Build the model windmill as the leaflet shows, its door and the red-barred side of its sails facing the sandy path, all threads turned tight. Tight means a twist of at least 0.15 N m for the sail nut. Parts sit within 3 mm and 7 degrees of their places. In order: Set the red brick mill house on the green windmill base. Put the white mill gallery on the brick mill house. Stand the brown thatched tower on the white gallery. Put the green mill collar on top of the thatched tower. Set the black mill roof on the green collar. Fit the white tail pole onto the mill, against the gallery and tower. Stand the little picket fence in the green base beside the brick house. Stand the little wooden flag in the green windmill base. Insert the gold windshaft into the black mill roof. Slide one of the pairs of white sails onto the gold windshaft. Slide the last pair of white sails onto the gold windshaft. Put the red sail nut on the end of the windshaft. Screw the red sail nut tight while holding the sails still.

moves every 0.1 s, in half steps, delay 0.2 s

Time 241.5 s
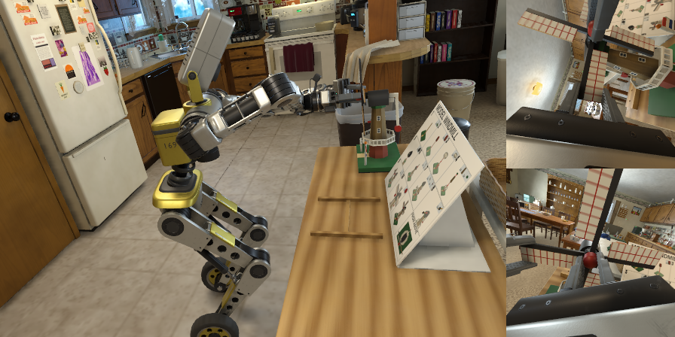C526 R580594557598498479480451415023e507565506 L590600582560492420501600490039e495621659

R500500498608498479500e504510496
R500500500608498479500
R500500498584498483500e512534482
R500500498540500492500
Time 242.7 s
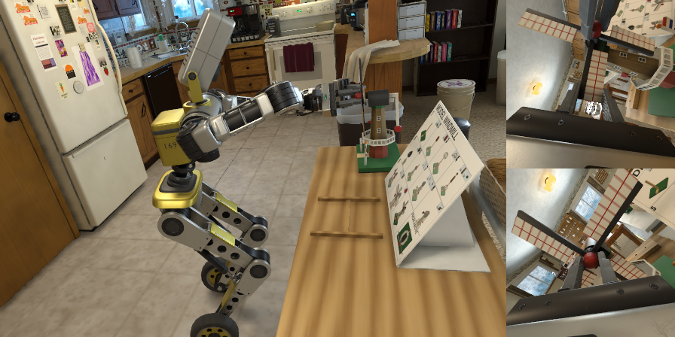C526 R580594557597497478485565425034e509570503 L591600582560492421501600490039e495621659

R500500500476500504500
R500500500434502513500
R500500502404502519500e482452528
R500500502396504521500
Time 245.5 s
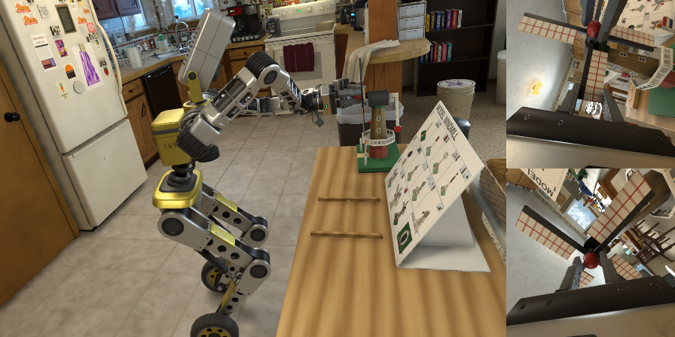C526 R580594557598497479512589543033e498551519 L590600582560492421501600490039e495621659

hold
hold
R500500500500500500484
hold
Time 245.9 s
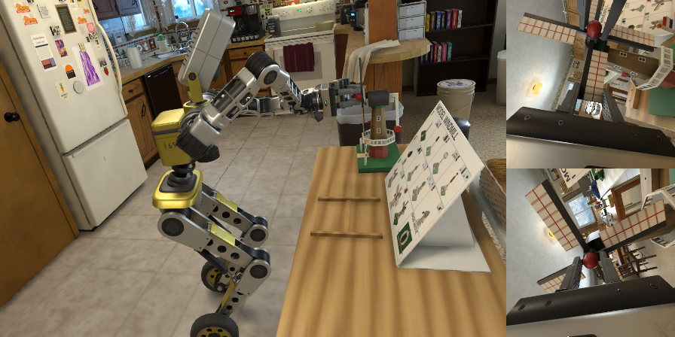C526 R580594557598497478506598517033e498551519 L590600582560492421501600490039e495621659

hold
hold
R500500500508500498500
R500500500546498489500
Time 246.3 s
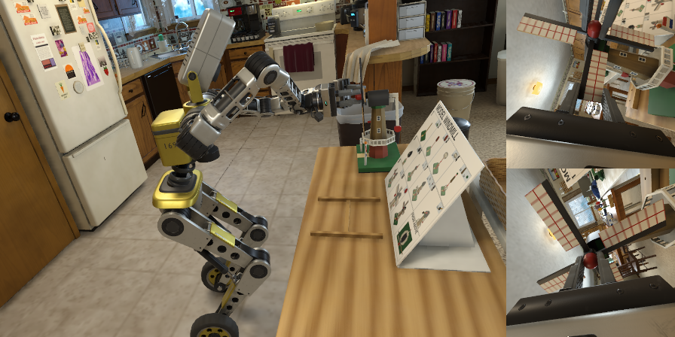C526 R580594557598497478506598517025e498551519 L590600582560492421501600490039e495621659

R500500500586496483500
R500500500604496479500
R500500500606498479500
R502500500606498479500
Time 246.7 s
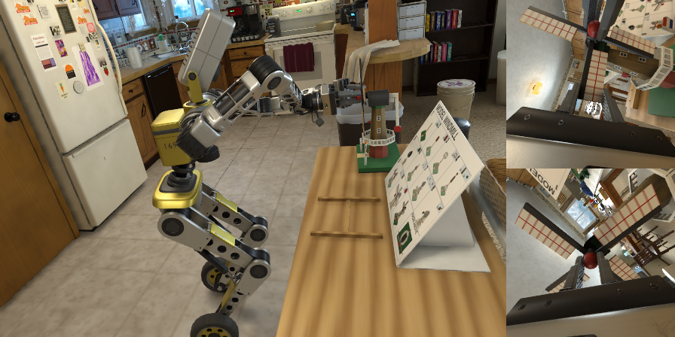C526 R580594557598497478513587548025e501554516 L590600582560492421501600490039e495621659

R502498500606496479500
R500498498608496477500e518534474
R500498498608496477500e508516488
R500498500606498477500e502502498
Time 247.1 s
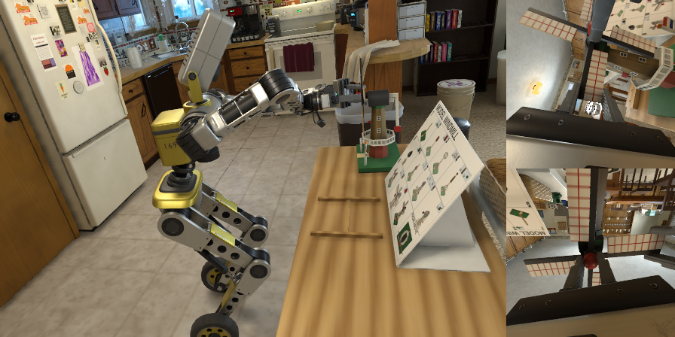C526 R580594557598498478522513597025e506562508 L590600582560492421501600490039e495621659

R500498500606498479500e502504498
R500498498608496479500e500500498
R500498498608496477500e498498500
R500498498606498477500e500500502
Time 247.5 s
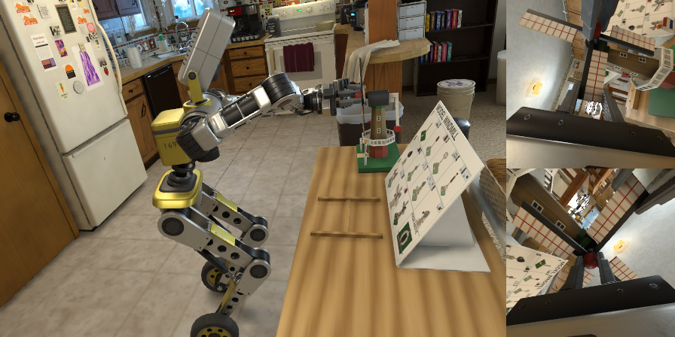C526 R580594557598498478515436575025e508565506 L590600582560492421501599490039e495621659

R500498498606498477500e500498502
R500500498608498479500e498496502
R500500498606496479500e498496502
R500500498606498477500e498496502
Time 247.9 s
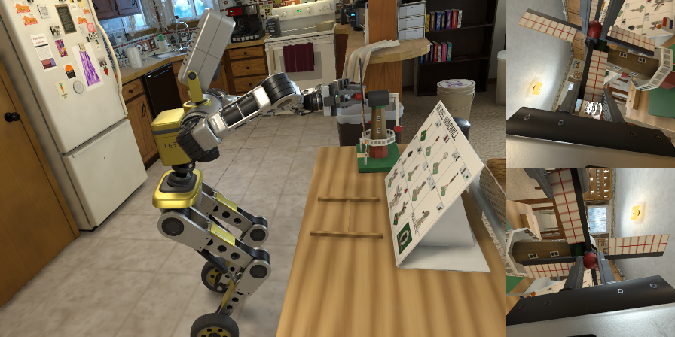C526 R580594557598497478499400506025e508565506 L590600582560492421501600490039e495621659

R500500498608498479500e502504498
R500502498608498479500e502506496
R500502498606496479500e502504498
R500502498606496479500e500498500
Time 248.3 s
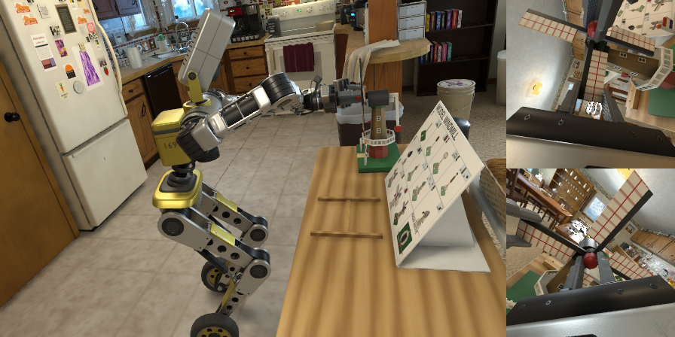C526 R580594557598497478484422440025e507565506 L590600582560492421501600490039e495621659

R500502498608496479500e498496502
R500502498608496479500e498496502
R502502500600496481500e500498500
R502502500562498489500
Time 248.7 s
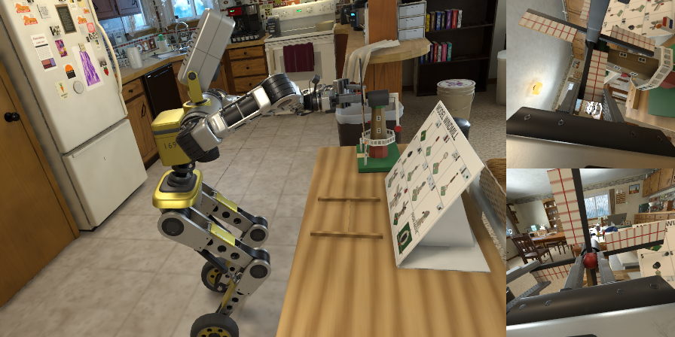C526 R580594557598497478478502402025e508565506 L590600582560492421501600490039e495621659

R500502500524500496500
R500502498504500500500
hold
R500502500504500500504
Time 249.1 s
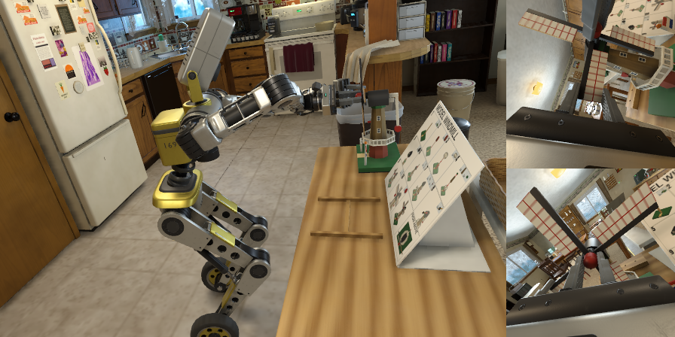C526 R580594557597497478481540410025e508566506 L590600582560492421501600490039e495621659

R500502500528498494500
R500500500550498489500
R500500498538500494500e504514492
hold
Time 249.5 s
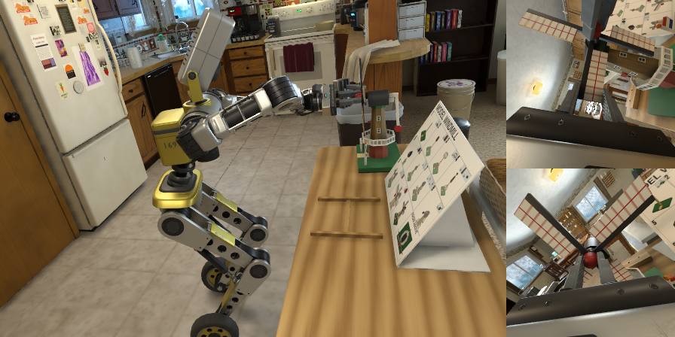C526 R580594557598497478483553417024e508567505 L590600582560492421501600490039e495621659

hold
R500500500500500498504
hold
hold
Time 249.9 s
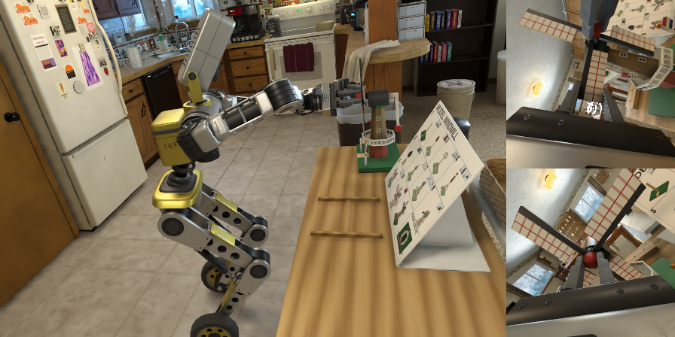C526 R580594557598498478484562423024e509569504 L590600582560492421501600490039e495621659

R500500498500500500516
hold
hold
hold
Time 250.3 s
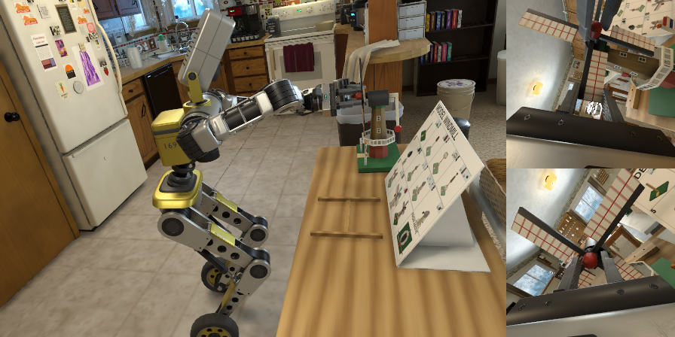C526 R580594557597497478484562423039e509569504 L590600582560492421501600490039e495621659

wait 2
R498500502
R478500506
R456502508
R440502513
R434502515 L500500500500500500521
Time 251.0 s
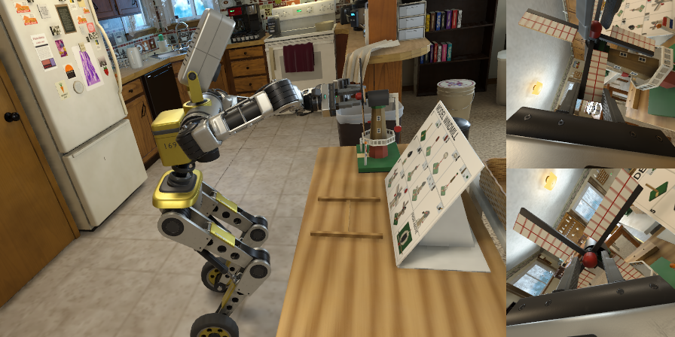C526 R578594557598497478485562423040e509569504 L590600582560492421501600490039e495621659

R440502513e496488514
R454502509e492480518
R476502504e494486512
L498500502
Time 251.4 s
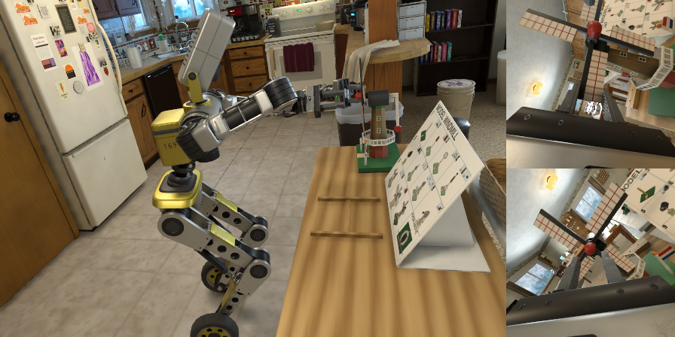C526 R565595560598497478485562423040e508567506 L590600582560492421501600490039e495621659

R500500500 L488502514
L476504528
L466504544
L459504552
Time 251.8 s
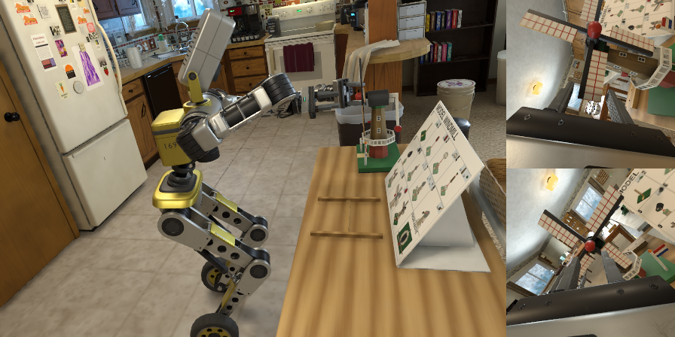C526 R562595561598497478485562423040e508565508 L589600584560492421501600490060e494621661

L455506557
L455506557
L464504544e456520522
L476502530
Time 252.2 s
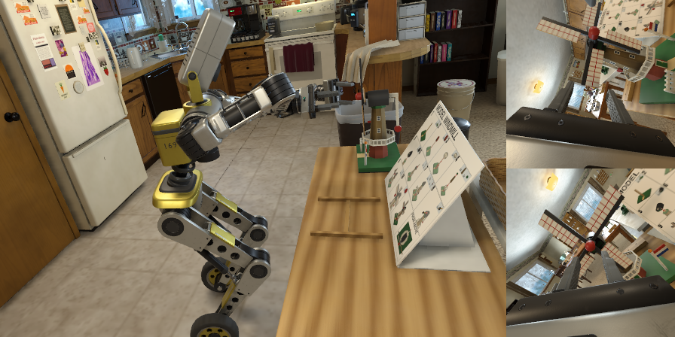C526 R562595561598497478485562423040e508565508 L581602595561492421501600490060e485623669

L488504514
L496502506
hold
hold
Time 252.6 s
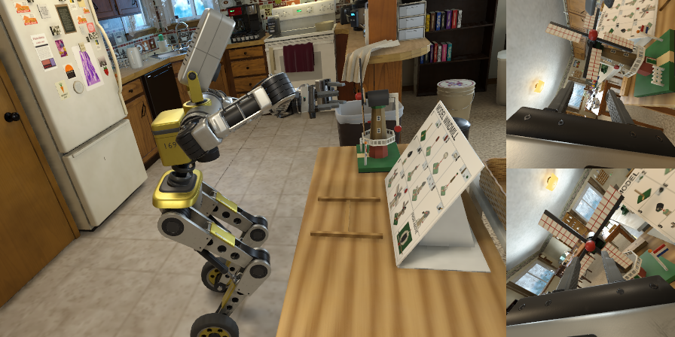C526 R562595561598497478485562423040e508565508 L575602602560492421501600490060e478626673

hold
hold
hold
hold
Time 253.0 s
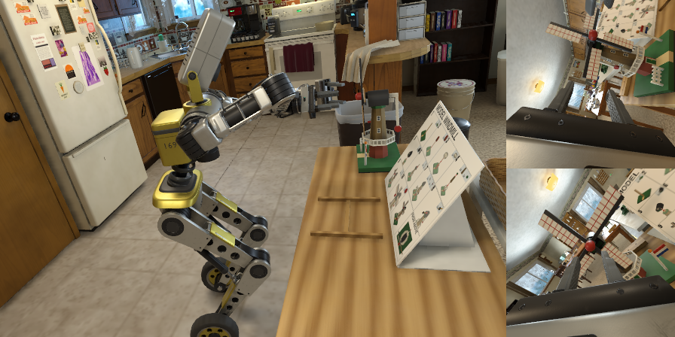C526 R562595561597497478485562423040e508565508 L575602602560492421501600490060e478626673

hold
hold
hold
hold
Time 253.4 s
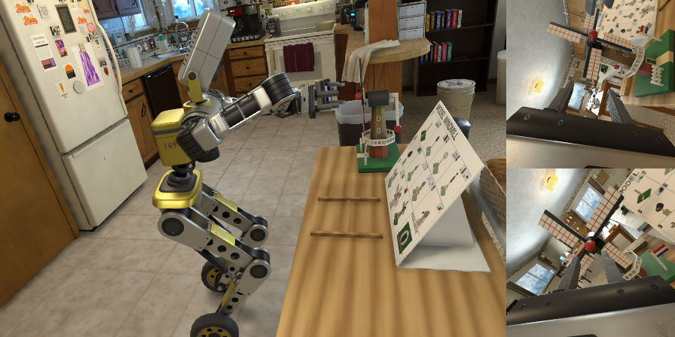C526 R562595561597497478485562423040e508565508 L575602602560492421501600490060e478626673

done
